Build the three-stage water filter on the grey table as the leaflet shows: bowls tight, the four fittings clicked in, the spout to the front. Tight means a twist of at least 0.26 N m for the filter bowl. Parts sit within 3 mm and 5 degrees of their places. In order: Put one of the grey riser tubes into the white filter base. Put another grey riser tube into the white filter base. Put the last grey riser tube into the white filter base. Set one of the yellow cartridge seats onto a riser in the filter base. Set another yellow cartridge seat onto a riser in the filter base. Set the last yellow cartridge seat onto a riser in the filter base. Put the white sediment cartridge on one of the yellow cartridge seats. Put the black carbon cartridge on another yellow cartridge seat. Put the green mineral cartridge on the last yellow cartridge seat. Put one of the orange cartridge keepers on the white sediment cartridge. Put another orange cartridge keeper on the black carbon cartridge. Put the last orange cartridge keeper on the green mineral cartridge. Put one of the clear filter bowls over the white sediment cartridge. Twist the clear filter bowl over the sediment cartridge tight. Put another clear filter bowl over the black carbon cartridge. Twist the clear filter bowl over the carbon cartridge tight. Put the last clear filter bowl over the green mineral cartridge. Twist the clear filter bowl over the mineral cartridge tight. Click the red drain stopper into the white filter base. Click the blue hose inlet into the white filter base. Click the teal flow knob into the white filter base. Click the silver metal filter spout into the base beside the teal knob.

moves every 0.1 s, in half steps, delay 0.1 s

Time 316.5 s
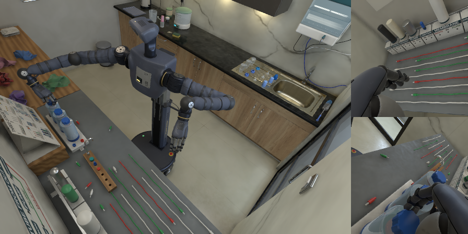C548 R310750498500600500589500454044t514516624i524574625m506575626r490540566l479539559e347698555 L521715405500600500526500597096t515512623i521394624m504394625r487393622l472396602e597691463

R500500500500508500500i500495500m500500499
R500500502500512500500t501508499i499498499m500497498r500500499
R498500502500528500500t502521497i499494499m499491497r500500497l501501498
R498500502500548500500t503531493i498488497m499485496
R498500500500572502500t503531492i498485497m499484495r500500497l501500497
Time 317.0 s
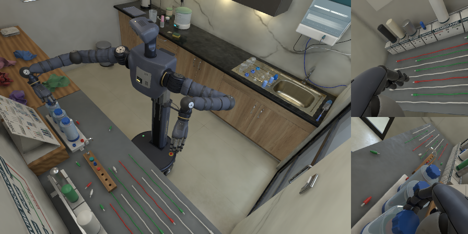C548 R310750498500600501576500435040t515519624i524573625m506574625r490540564l479540558e347699563 L521715405500600500526500597096t515512623i521394624m504394625r487393622l472396602e597691463

R500500500500590502500t503531491i498483496m499481494r500500497l500500498
R500500502498596500500r500500497l500500498
R498502502498596500500r500500497l500500498
R498500502498588500500r500500497l501501498
R498500502500580500500
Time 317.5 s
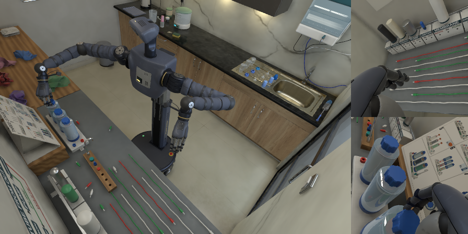C548 R311750498500600500500500400039t515519624i524572625m505574625r490540560l479540554e351694587 L521715405500600500526500597096t515512623i521394624m504394625r487393622l472396602e597691463

R498502502500576500500m500482494r500501497l500501498
R498502504500574502500
R500502504500572502500
R500502504500574500500r499501499l500501498
R500502504502578500500e492496486
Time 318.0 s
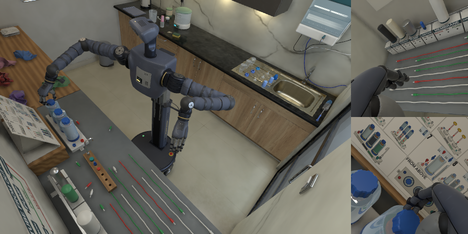C548 R311750498500600499435500424039t515520624i524573625m506574625r490541557l479541552e353692592 L521715405500600500526500597096t515512623i521394624m504394625r487393622l472396602e597691463

R500502504502582500500
R500502504502588500500m500481494r500502499
R500502504502594500500
R500502504502598500500
R502500504502600500500
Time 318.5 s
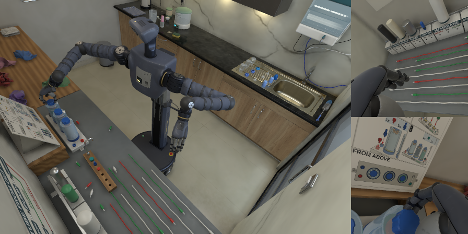C548 R310750498500600498400500498039t515519624i524573625m507574625r490543556l478542551e349696579 L521715405500600500526500597096t515512623i521394624m504394625r487393622l472396602e597691463

R502500504504600500500
R502500504504594498500
R504500504502578498500
R504500504502556500500
R504500504502530500500
